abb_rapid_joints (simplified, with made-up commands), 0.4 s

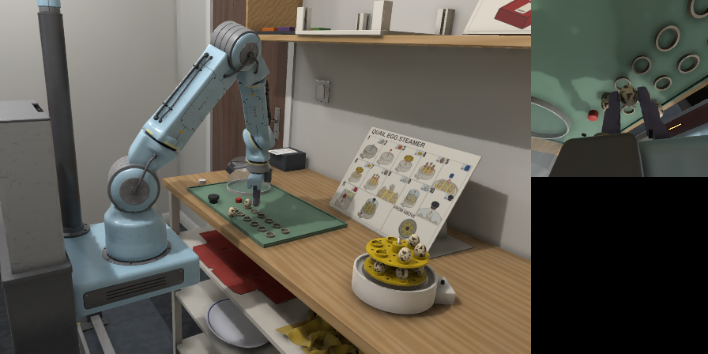R joints 14 33 33 124 -45 37 76, 462 83 55, 0 0 -100, -64 -77 0, 24. Torso joints 524. Base. Camera -208 -975 514, 53 80 -30, 84 -54 4
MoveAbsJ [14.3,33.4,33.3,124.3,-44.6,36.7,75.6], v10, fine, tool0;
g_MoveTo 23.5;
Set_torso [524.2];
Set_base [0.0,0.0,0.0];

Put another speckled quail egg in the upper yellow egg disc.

MoveAbsJ [30.1,29.9,37.6,125.2,-42.3,40.3,59.3], v300, fine, tool0;
g_MoveTo 21.6;
Set_torso [522.9];
Set_base [0.0,-0.3,0.0];
